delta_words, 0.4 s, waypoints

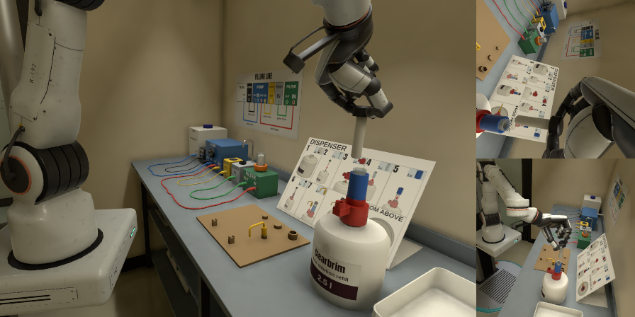R 260 36 521, 69 71 12, -15 -2 99, 16, tips 24 40 154, 24 92 156, 9 63 89, -14 60 80, -31 59 73. Base. Camera 1182, 1 24 97, 100 -2 0

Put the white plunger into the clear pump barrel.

R right 7 down 8 near 14 tipnear 1 cw 1 close 16t501506498i501494497m500500500r500500500l501500500 B500500500
